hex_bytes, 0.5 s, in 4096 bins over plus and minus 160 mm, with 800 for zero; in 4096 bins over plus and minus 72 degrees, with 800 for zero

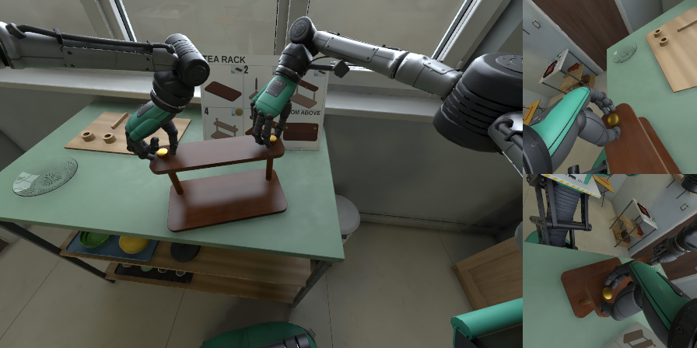R 35 323 414, -2 100 1, -68 -1 -74, 32, tips 15 24 124, 24 70 125, 6 71 125, -10 41 66, -21 39 60. L -224 323 353, 0 100 1, 98 0 22, 31, tips 15 -24 124, 24 -70 125, 6 -70 125, -10 -40 66, -21 -39 60. Base. Head -11 41. Camera 496, 2 75 67, 100 -2 0

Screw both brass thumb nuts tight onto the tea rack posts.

7F58097F47FB8026FBAAD8008008008008008008008008008008008008008008007FE7FE8017FE80C6F4AC4800800800800800800800800800800800800800800800800800800800800
